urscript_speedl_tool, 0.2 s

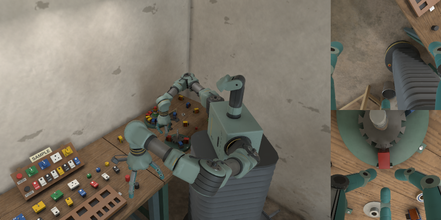R -26 1068 1346, 2 100 -1, -72 1 -70, 33, tips 0 -26 147, 21 13 147, -20 11 146. L -112 778 688, 0 100 0, -61 0 79, 142, tips 0 82 147, 71 -41 147, -71 -41 147. Base. Camera 1159, -1 55 84, 100 2 0

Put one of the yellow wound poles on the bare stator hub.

speedl(in_tool([-0.192, 0.194, -0.020, -0.02, 0.00, 0.68]), a=5) # right
rq_move(188) # right
set_thumb([0.000, 0.000, 0.000]) # right
set_index([0.000, 0.000, 0.000]) # right
set_middle([-0.004, 0.009, 0.001]) # right
speedl(in_tool([0.000, 0.000, 0.000, 0.00, 0.00, 0.00]), a=5) # left
rq_move(0) # left
set_thumb([0.000, 0.000, 0.000]) # left
set_index([0.000, 0.000, 0.000]) # left
set_middle([0.000, 0.000, 0.000]) # left
set_base([0.000, 0.000, 0.00])
